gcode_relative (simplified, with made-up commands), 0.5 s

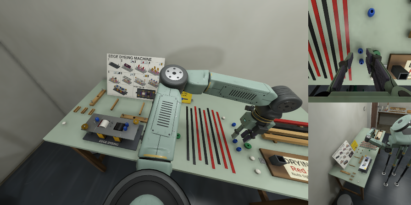R 435 -467 64, 0 0 -100, -34 -94 0, 36. Base. Camera 237 -12 551, 71 -11 -70, -15 -99 0

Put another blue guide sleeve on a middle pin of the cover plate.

G91 G1 X-0.7 Y-3.2 Z-30.9 A0.0 B-0.5 C-0.5 S35.5
